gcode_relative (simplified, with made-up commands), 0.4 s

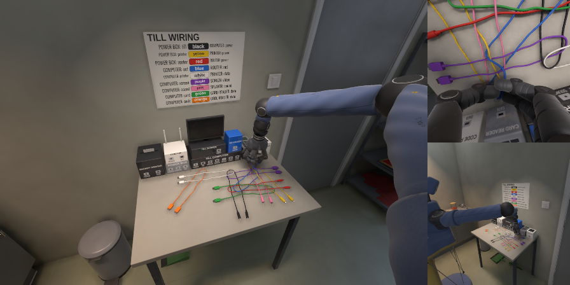R 838 -487 859, 13 -2 -99, 40 92 3, 0, tips 0 -9 156, 15 2 155, -15 17 165. Base. Head -17 32. Camera 142 -34 1499, 81 -24 -54, -29 -96 0

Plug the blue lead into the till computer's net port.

G91 G1 X-1.5 Y96.4 Z0.4 A1.7 B-1.3 C9.3 S0.0
